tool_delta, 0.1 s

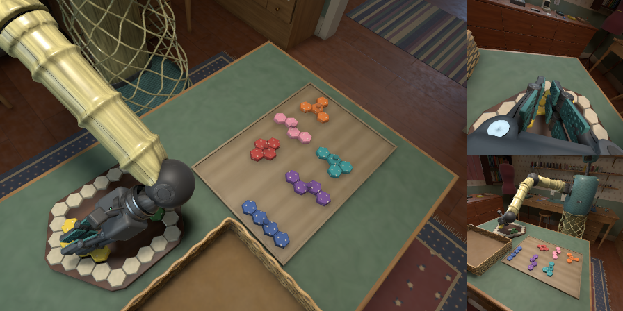R -260 602 158, -79 52 -32, -38 0 93, 13. Camera 676, 6 85 52, 100 -7 0

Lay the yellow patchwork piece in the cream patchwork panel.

R495500502500500500490
